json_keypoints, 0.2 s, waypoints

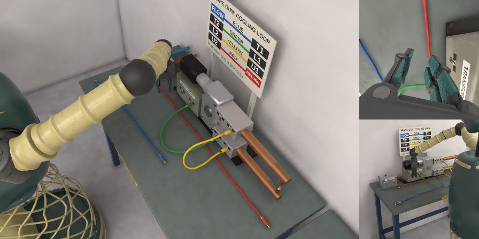R 790 12 125, -1 -1 -100, 89 -45 0, 36. Camera 228 -1034 1321, 34 54 -78, 85 -52 1
{"arm": {"points": [791.3, 13.0, 244.8, 765.5, 24.3, 124.9, 814.9, -0.8, 124.7]}}

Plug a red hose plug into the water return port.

{"arm": {"points": [803.0, 76.4, 229.4, 775.8, 83.5, 109.5, 829.3, 68.6, 109.4]}}
